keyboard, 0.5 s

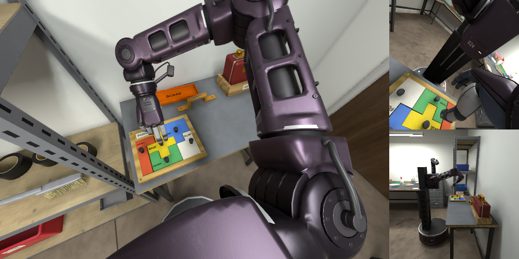R -102 344 230, -1 100 1, 27 1 -96, 54, tips 12 6 104, 20 73 105, 5 73 105, -8 34 54, -18 33 50. Base. Head -27 56. Camera 517, 0 83 56, 100 0 0

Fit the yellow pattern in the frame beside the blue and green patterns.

> d2 r6 s3 x1 ring 0 -1 1
